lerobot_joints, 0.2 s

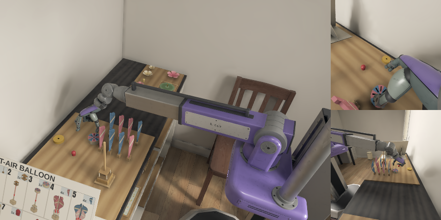R joints 6 81 243 32 -59 -24, 832 28 97, -17 32 -93, 96 25 -9, 78, tips 15 1 122, 23 94 122, 6 94 123, -9 31 78, -18 32 70. Torso joints 700. Base. Camera 279 830 1026, 17 -76 -63, -94 -32 13
{"j1.pos": 6.3, "j2.pos": 81.2, "j3.pos": 243.5, "j4.pos": 31.9, "j5.pos": -59.1, "j6.pos": -24.0, "grip.pos": 84, "thumb_x.pos": 15.0, "thumb_y.pos": 1.2, "thumb_z.pos": 122.3, "index_x.pos": 23.4, "index_y.pos": 94.1, "index_z.pos": 121.9, "middle_x.pos": 5.9, "middle_y.pos": 94.0, "middle_z.pos": 122.7, "ring_x.pos": -9.1, "ring_y.pos": 31.1, "ring_z.pos": 78.5, "little_x.pos": -18.3, "little_y.pos": 32.1, "little_z.pos": 70.3, "t1.pos": 700.1, "forward.pos": 0.0, "left.pos": 0.0, "turn_left.pos": 0.0}

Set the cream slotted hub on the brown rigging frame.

{"j1.pos": 8.0, "j2.pos": 80.8, "j3.pos": 261.1, "j4.pos": 36.9, "j5.pos": -66.6, "j6.pos": -38.0, "grip.pos": 84, "thumb_x.pos": 15.0, "thumb_y.pos": 1.1, "thumb_z.pos": 122.3, "index_x.pos": 23.4, "index_y.pos": 94.2, "index_z.pos": 122.1, "middle_x.pos": 6.0, "middle_y.pos": 94.0, "middle_z.pos": 122.7, "ring_x.pos": -9.2, "ring_y.pos": 31.1, "ring_z.pos": 78.1, "little_x.pos": -18.1, "little_y.pos": 32.6, "little_z.pos": 71.3, "t1.pos": 700.0, "forward.pos": 0.0, "left.pos": 0.2, "turn_left.pos": 0.0}
